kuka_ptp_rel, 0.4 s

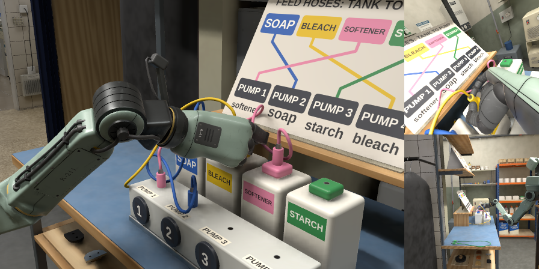R joints -7 31 101 39 -77 46, 720 272 178, -1 89 -45, 100 -4 -8, 3, tips 18 40 127, 26 70 130, 8 55 76, -14 52 67. Torso joints 547. Base. Camera 904 -453 443, -31 89 -32, 94 33 0

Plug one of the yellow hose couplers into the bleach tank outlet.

PTP_REL {A1 0.06, A2 -0.01, A3 0.01, A4 0.07, A5 0.22, A6 -0.23}
GRIP(0.0)
SET_index({index_x 0.2, index_y -1.5, index_z -2.5})
